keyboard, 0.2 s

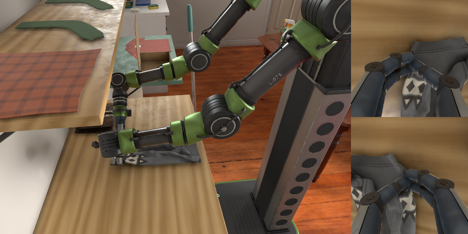R -245 746 817, -8 97 -23, -21 21 96, 0, tips 0 -8 145, 12 3 146, -12 5 147. L -233 748 684, -13 97 21, -1 -22 98, 0, tips 0 9 145, 12 -2 146, -12 -3 146. Base. Camera 784, 0 61 79, 100 1 0

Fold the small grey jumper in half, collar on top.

R> d4 r12 w1 j4 L> d4 r12 j4
